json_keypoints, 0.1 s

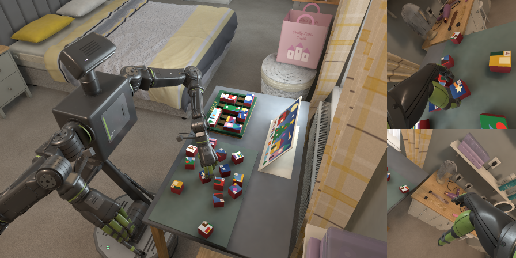R 352 -410 1176, 0 0 -100, 100 0 0, 96, tips 15 -12 123, 21 106 124, 4 106 125, -13 107 122, -28 104 102. L 436 109 833, 0 0 -100, -66 75 0, 55, tips 15 -12 125, 24 -82 126, 6 -82 126, -10 -40 66, -21 -39 60. Base. Camera 739 -706 1909, -29 67 -68, 93 36 -4
{"right": {"points": [351.4, -409.9, 1296.3, 293.8, -410.4, 1176.1, 409.8, -410.4, 1176.5], "thumb": [15.0, -12.0, 123.1], "index": [21.1, 105.6, 124.2], "middle": [4.0, 106.3, 125.3], "ring": [-12.5, 106.7, 121.6], "little": [-28.1, 104.4, 102.2]}, "left": {"points": [435.6, 108.4, 953.4, 411.1, 137.1, 833.4, 460.9, 80.5, 833.3], "thumb": [14.9, -11.7, 124.8], "index": [23.9, -82.0, 125.8], "middle": [6.3, -82.1, 125.6], "ring": [-9.8, -40.0, 66.1], "little": [-21.1, -38.7, 59.7]}, "base": [0.0, 0.0, 0.000]}

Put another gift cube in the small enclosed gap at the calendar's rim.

{"right": {"points": [351.4, -409.9, 1296.3, 293.9, -410.5, 1176.0, 409.9, -410.5, 1176.5], "thumb": [14.9, -12.0, 123.1]}, "left": {"points": [434.6, 108.7, 937.4, 411.9, 135.2, 817.4, 458.0, 82.9, 817.4], "thumb": [14.9, -15.7, 124.8], "index": [23.9, -78.0, 125.8], "middle": [6.3, -77.1, 125.6], "ring": [-9.9, -39.9, 66.0], "little": [-20.9, -38.7, 59.8]}, "base": [0.0, 0.2, 0.000]}
